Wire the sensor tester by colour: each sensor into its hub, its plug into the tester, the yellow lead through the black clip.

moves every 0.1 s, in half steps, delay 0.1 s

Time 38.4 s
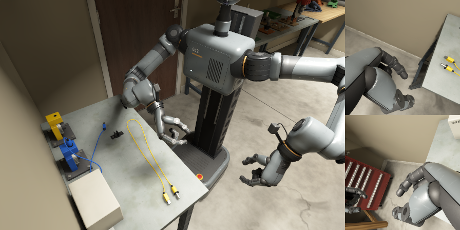C544 R523637363593528477465551421010t517528624i525565625m506544575r487540567e461649473 L569643336458577548516454587019t517478624i526429625m506456575r487460567e657585397

R560604476529510540500e496418431
R529606480523514543500e502418436
R498602482518518546500e505416442
R469588480510520545500e508418450
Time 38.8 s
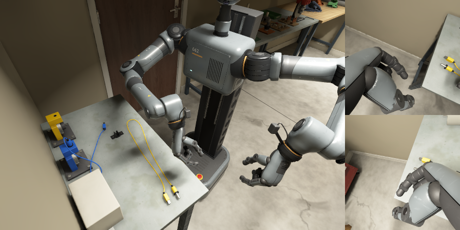C544 R534661357579558479444552436010t517528624i525565625m506544575r487540567e460632459 L569643336458577548516454587019t517478624i526429625m506456575r487460567e657585397

R447572478505522545500e512422457
R434556477500522541500e514428464
R427540479497520538500e514432470
R430524482494516533500e516448477
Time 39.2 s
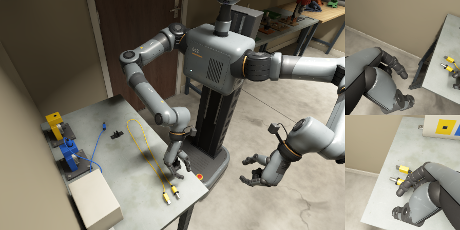C544 R522677352553579470421533448010t517528624i525565625m506544575r487540567e462616450 L569644336458577548516454587019t517478624i526429625m506456575r487460567e657585397

R436512481494514527500e512456484 Le500498500
R448504485495512520500e512466487
R464502492495508514500e508476491
R481498497
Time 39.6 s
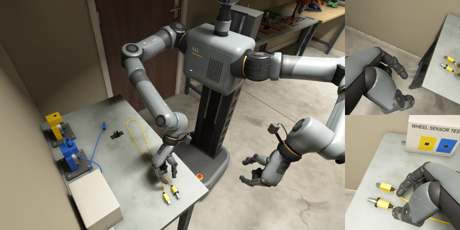C544 R508680348535586463412516455010t517528624i525565625m506544575r487540567e464606446 L568643336458577548516454587019t517478624i526429625m506456575r487460567e657585397

R493500499500500503500
hold
hold
R508502494500506500500
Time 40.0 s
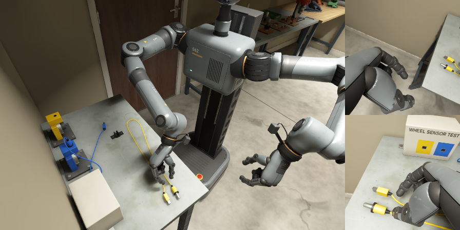C544 R507680348533587462411514456010t517528624i525565625m506544575r487540567e465604446 L569643336458577548516454587019t517478624i526429625m506456575r487460567e657585397

R518506487500512500500
R530510476499518501500
R538516470499522501500
R534524474500520500500
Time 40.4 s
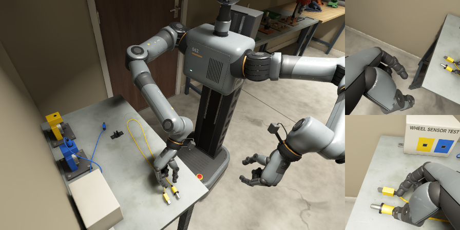C544 R511681344528587459407514465010t517528624i525565625m506544575r487540567e470606442 L568643336458577548516454587019t517478624i526429625m506456575r487460567e657585397

R523528483500514500500
R510524493
R501518499
hold
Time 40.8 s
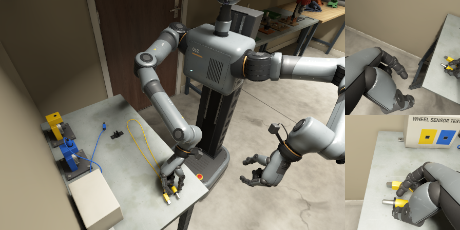C544 R515687341525587457405514473010t517528624i525565625m506544575r487540567e479611436 L569643336458577548516454587019t517478624i526429625m506456575r487460567e657585397

R500502500500502500500
hold
hold
R500500500
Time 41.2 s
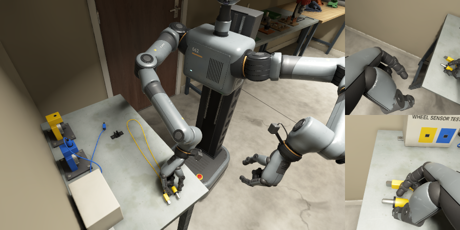C544 R515688341524587457405514473010t517528624i525565625m506544575r487540567e480611436 L569643336458577548516454587019t517478624i526429625m506456575r487460567e657585397

R497504500
R497508500499498499500
R499512499
R500512500
R501498501i500501501
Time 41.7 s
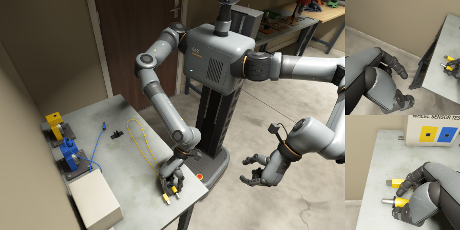C544 R515689340525586456405514473010t517528624i525564624m506544575r487540567e480612436 L569643337458577548516454587019t517478624i526429625m506456575r487460567e657585397

hold
hold
hold
hold
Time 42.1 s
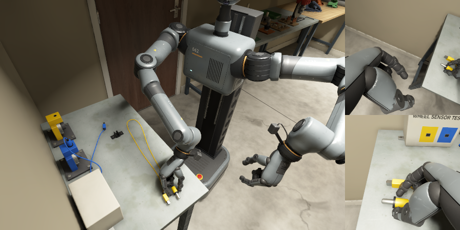C544 R515688341525586456405514473010t517527624i525565625m506544575r487540567e479612436 L569644336458577548516454587019t517478624i526429625m506456575r487460567e657585397

hold
hold
Rt500504500i500496500
Rt500506500i499494500
Ri499494500
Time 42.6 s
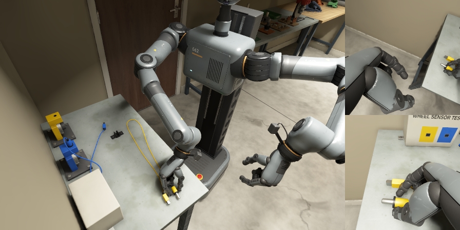C544 R515688341525586456405514473008t517529624i525564625m506544575r487540567e479612436 L569643336458577548516454587019t517478624i526429625m506456575r487460567e657585397

Rt500505500i499493500
Rt501504499i500494498
R500500500t501511496i499488495m500500497r500500498
Rt503518493i499483492r500500497
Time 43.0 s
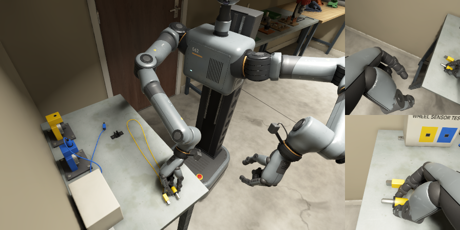C544 R515688341525586456405514473004t516531624i525559626m506544575r487540567e479612436 L569643336458577548516454587019t517478624i526429625m506456575r487460567e657585397

Rt502514495i499488495m500500497
Rt503508498i500493498m500500497r500500497
Rm500500497r500500497
Rm500500497r500500497
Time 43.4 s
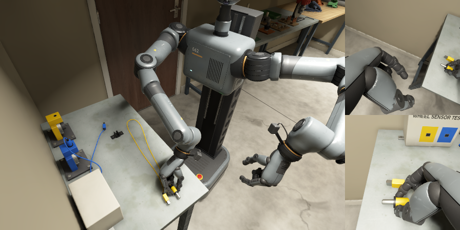C544 R515688341525586456405514473003t515532623i525559625m506544571r487540563e479612436 L569643336458577548516454587019t517478624i526429625m506456575r487460567e657585397

Rm500500497r500500497
hold
Ri499492497m500500497r500501497
hold
R500498500t502510497i499490496m500500497
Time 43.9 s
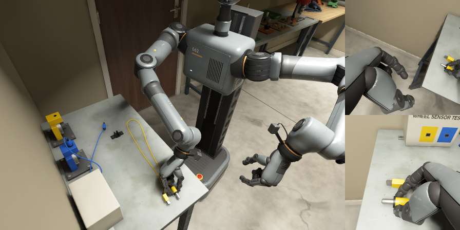C544 R515688341525586456405514473003t516532623i525559625m506544566r487541559e479612436 L569643336458577548516454587019t517478624i526429625m506456575r487460567e657585397

R500492500t503515496i499486495m500501498r500501499
R499486501t503515495i499486494
R496478504501500501500t504516495i499486494m500501499r500501499
R493470507i499485494r500501499
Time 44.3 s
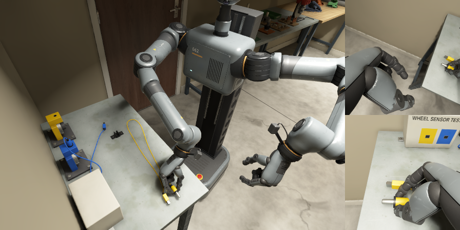C544 R515686341525586456405514473003t515533623i525559625m506545564r487542557e479611436 L569643336458577548516454587019t517478624i526429625m506456575r487460567e657585397

R485466519503498503500
R473466532504498504500
R461470548507498507500
R450478560510498507500t505518494i499482493
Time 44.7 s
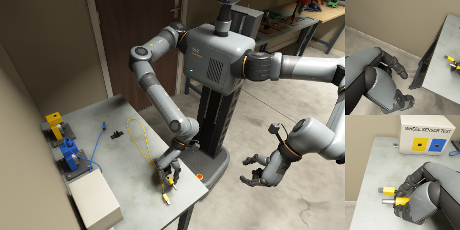C544 R510679346523588459405512472003t515533623i525559625m506545564r486543557e474606439 L569643336458577548516454587019t517478624i526429625m506456575r487460567e657585397

R442484572512498508500t505522492i498479491
R434488581513498509500t506525491i498476489
R431492584515496511500t506528489i498473487
R431494584515496511500t507530487i497471485
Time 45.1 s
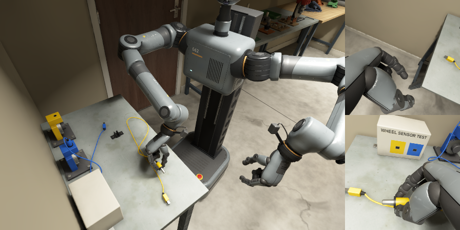C544 R497676362518593467405508471002t515533623i525558625m506545564r486543557e462598448 L569643336458577549516454587019t517478624i526429625m506456575r487460567e657585397

R434494583515498511500t508531486i498469483
R433492585513498512500
R431492584513496512500t510531486
R430492585515496511500
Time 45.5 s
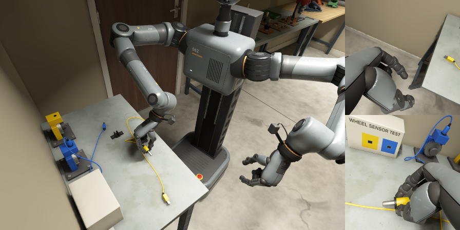C544 R483675381511596476405503469001t513534623i524558625m506545564r486543557e452591461 L569643336458577549516454587019t517478624i526429625m506456575r487460567e657585397

R431492584515498511500
R431494584515498511500
R433494582515496511500
R434492583515496511500t512531486
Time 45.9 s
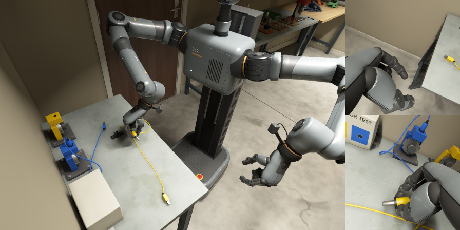C544 R468673399503599486406499467001t513534623i524558625m506545564r486543557e446586477 L569643336458577549516454587019t517478624i526429625m506456575r487460567e657585397

R433492585513498512500
R431492584513498512500
R431492584515498511500
R434492583513498509500
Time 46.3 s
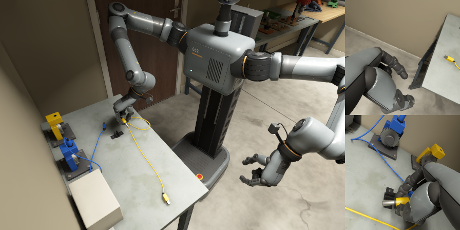C544 R453672417495600495407494464001t514534623i524558625m506545564r486543557e443582496 L569643336458577549516454587019t517478624i526429625m506456575r487460567e657585397

R434494583513498509500
R433494582513496512500
R433492582513496512500
R434492583515498511500
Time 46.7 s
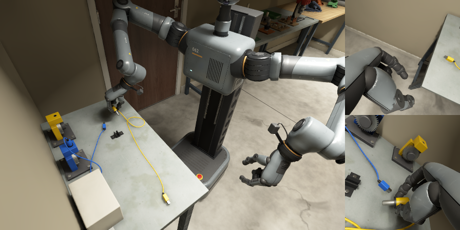C544 R438670436487599505408490461001t514534623i524558625m506545564r486543557e445580516 L569643336458577549516454587019t517478624i526429625m506456575r487460567e657585397

R434494583515498511500
R433494585513496512500
R434494583512496511500
R434494583513498509500
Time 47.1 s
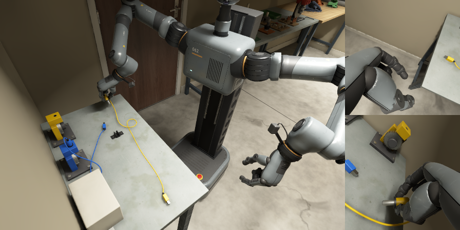C544 R424669454479597514410487458001t514534623i524558625m506545564r486543557e452582535 L569643336458577549516454587019t517478624i526429625m506456575r487460567e657585397

R431494584515498511500
R431492584513498512500t512532485
R431492584513498512500e548514557
R433494585513496512500
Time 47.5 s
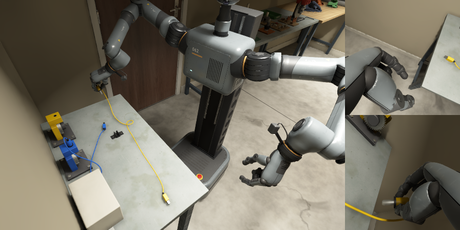C544 R409667473471593523412484455001t515534623i525558625m506545564r486543557e462584549 L569643336458577548516454587019t517478624i526429625m506456575r487460567e657585397

R434494583512496511500
R434494583512498511500
R431494584513498512500
R433494582513496512500e525506520
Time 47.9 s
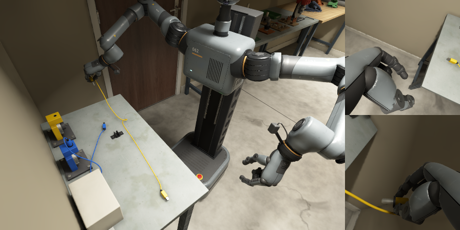C544 R394666491463588530415481451002t516533623i525558625m506545564r486543557e471586557 L569643337458577548516454587019t517478624i526429625m506456575r487460567e657585397

R435492579512496511500
R438492573512498511500
R448490550513498509500
R456484519510498509500
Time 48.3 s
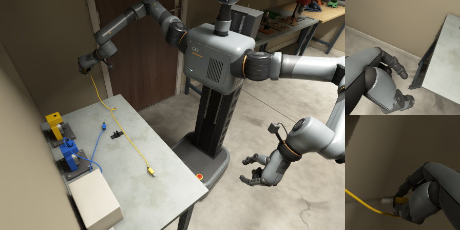C544 R380664508456581538417480448002t516533623i525558625m506545564r486543557e475586560 L569643337458577548516454587019t517478624i526429625m506456575r487460567e657584397

R468478484510498509500t509529487i498472485
R481474458509498508500t508522492i498478490m500500499r500501499
R493470428509498508500t508515495i499485494
R502468407507498507500
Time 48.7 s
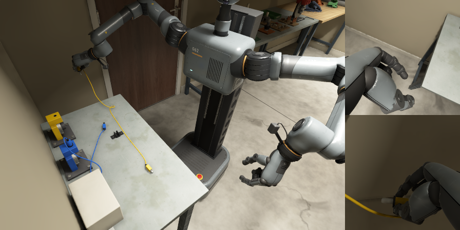C544 R374659503450576542420478445003t518533623i525559625m506545563r486543556e470585557 L568643337458577548516454587019t517478624i526429625m506456575r487460567e657584397

R504466395507498507500
R504466395506498505500t503516495
R504464395506498505500
R506466396507498507500
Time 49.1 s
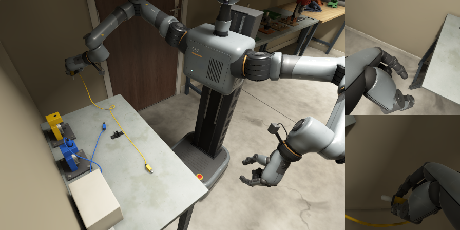C544 R375652481446571545422478442004t521532624i525559625m506545563r486544556e460583546 L569643336458577548516454587019t517478624i526429625m506456575r487460567e657584397

R507470398507498507500
R507472401506498505500
R506478408506498505500t502517495i499485494m500500501r500499501e468486419
R506484411506498505500
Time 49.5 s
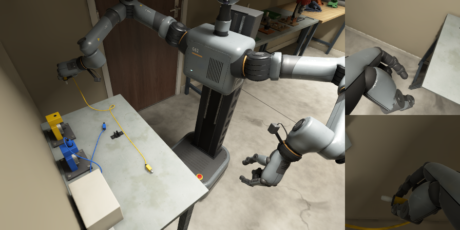C544 R376645460443567548423477440004t520532624i525559625m506545563r486544556e450581531 L569643336458577548516454587019t517478624i526429625m506456575r487460567e657584397

R508488415504498504500
R509494419504498504500
R509496422504498504500t502516495
R509498422504498504500
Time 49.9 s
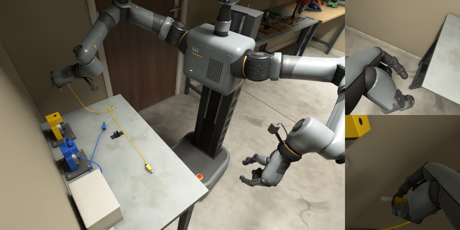C544 R377643442440563550425477438004t519532624i525559625m506545564r486543557e445579514 L569643336458577548516454587019t517478624i526429625m506456575r487460567e657585397

R509500422504498504500
R508498423504498504500
R508498426504498504500
R508498429
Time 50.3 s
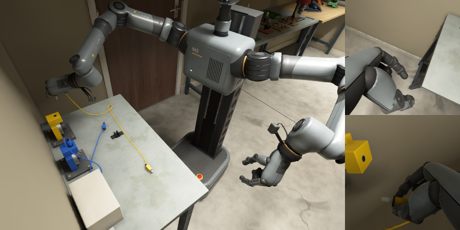C544 R379643425438560552426478437003t518532624i525559625m506545564r486543557e443581498 L569643336458577548516454587019t517478624i526429625m506456575r487460567e657585397

R507498439503500503500
R506498452503500503500
R504498466502498504500t502516495
R503498479
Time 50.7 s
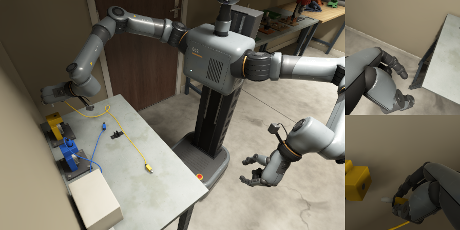C544 R380642413437557553426478436003t518532624i525559625m506545564r486543557e444583485 L569643336458577548516454587019t517478624i526429625m506456575r487460567e657585397

R501500490
hold
hold
hold
R503502497501500501500
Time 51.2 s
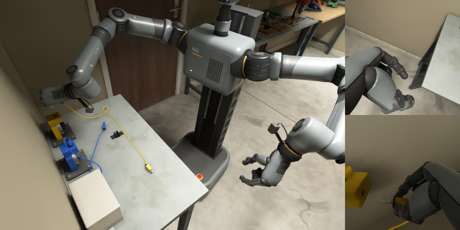C544 R380642411436557552427477436003t517532624i525559625m506545564r486543557e445584482 L569643336458577548516454587019t517478624i526429625m506456575r487460567e657585397

R505508494504500504500
R508516488506500508500
R509522484507500510500
R511524483506500508500
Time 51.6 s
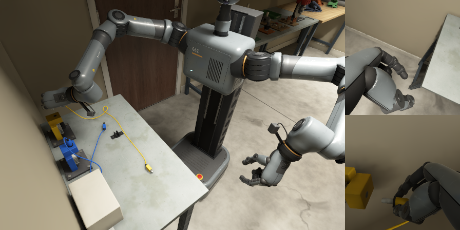C544 R381645409434552554428476435003t517532624i525559625m506545564r486543557e445585480 L569643337458577548516454587019t517478624i526429625m506456575r487460567e657585397

R508522488505500507500
R504518496
R501512499501500501500
hold
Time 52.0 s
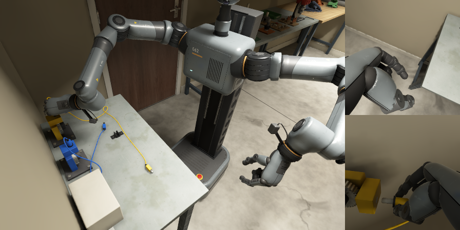C544 R383649407432548556428476434003t517532624i525559625m506545564r486543557e446588474 L569643336458577548516454587019t517478624i526429625m506456575r487460567e657585397

hold
hold
R500502500
R497506500499500501500
R497510500497500503500
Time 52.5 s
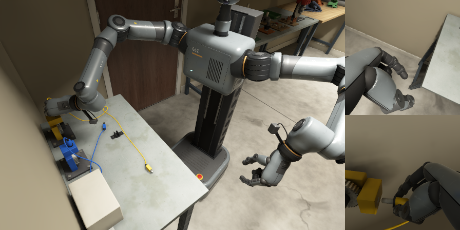C544 R383650407432548556429476434003t517532624i525559625m506545564r486543557e446588474 L569643336458577548516454587019t517478624i526429625m506456575r487460567e657585397

R500510500
R500508500
R499504501
R499502501
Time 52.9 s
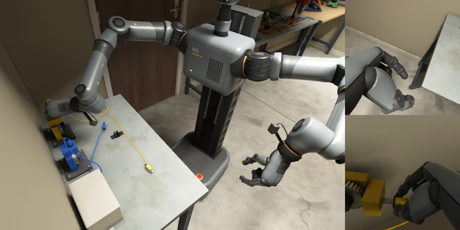C544 R382652407432547556429474435003t516532624i525559625m506545564r486543557e446589473 L569643336458577548516454587019t517478624i526429625m506456575r487460567e657585397

R501502501
hold
R503502500
hold
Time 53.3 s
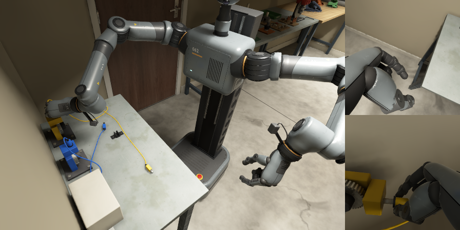C544 R382652407432548556429474435003t516532624i525559625m506545564r486543557e446590473 L569643336458577548516454587019t517478624i526429625m506456575r487460567e657585397

R501502499
R499504499
R497508500
R499510501
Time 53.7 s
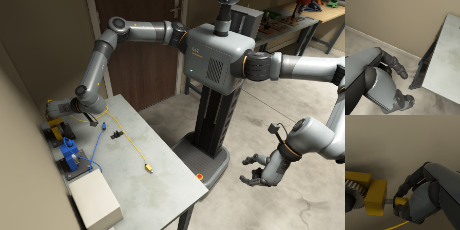C544 R382653407432548556429474435003t516533624i525559625m506545564r486543557e446590473 L569643336458577548516454587019t517478624i526429625m506456575r487460567e657585397

R500510500
R500510500
R500512500
R500512500
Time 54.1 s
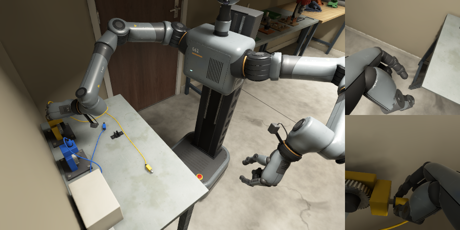C544 R382655407432548556429474435003t516533624i525559625m506545564r486543557e446591472 L569643336458577548516454587019t517478624i526429625m506456575r487460567e657585397

R500512500
R500510500
R500512500t505518494i499485494
R499514499t505521492i499481492
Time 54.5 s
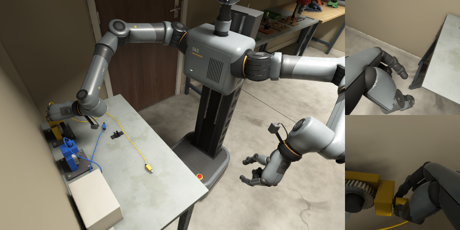C544 R383657407432547555429474435003t516533624i525559625m506545564r486543557e446592472 L569643337458577548516454587019t517478624i526429625m506456575r487460567e657585397

R499502499500500500500t506525490i498477489
R499502499501500499500t507527489i498475488
hold
R500502500
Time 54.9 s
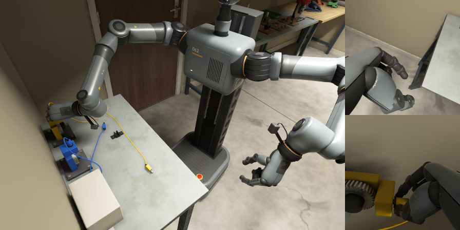C544 R382657407432547556429474435002t515533623i525558625m506545564r486543557e447592472 L569643337458577548516454587019t517478624i526429625m506456575r487460567e657585397

hold
hold
R500508500t507528488i498474487
R500516500t508531486i498471485
R500520500t508532485i498470484
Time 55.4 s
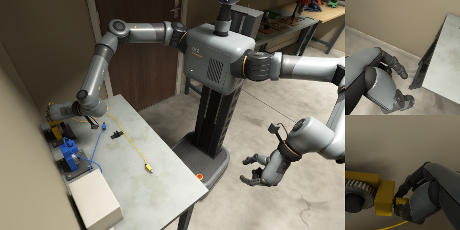C544 R383657407432547556429473435002t515533623i525558625m506545564r486543557e447592472 L569643337458577548516454587019t517478624i526429625m506456575r487460567e657585397

R499526499
R499532499i498470483
R499536499t507531486i498469483
R499542499
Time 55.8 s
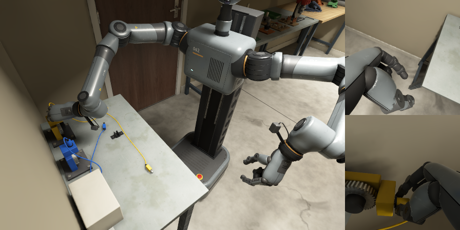C544 R383657407431546556429472436001t514534623i525559625m506545564r486543557e447594471 L569643337457577548516454587019t517478624i526429625m506456575r487460567e657585397

R499546499
R497546500504498493500
R497546500
hold
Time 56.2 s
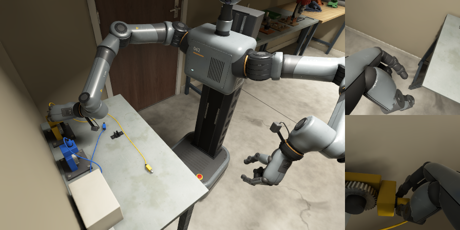C544 R383658407430546555429470436001t513534623i525559625m506545564r486543557e447594470 L570643337457576548516454587019t517478624i526429625m506456575r487460567e657585397

hold
R497534500
R497522500
R499512499
R500502500
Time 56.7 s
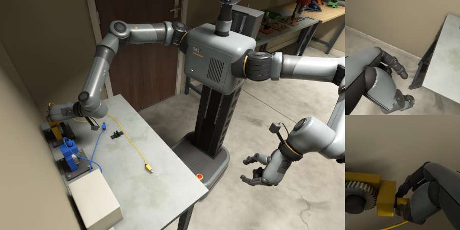C544 R383657407431547555429471436001t513534623i525558625m506545564r486543557e447594471 L569643337458577548516454587019t517478624i526429625m506456575r487460567e657585397

R500498500
R500496500
hold
hold
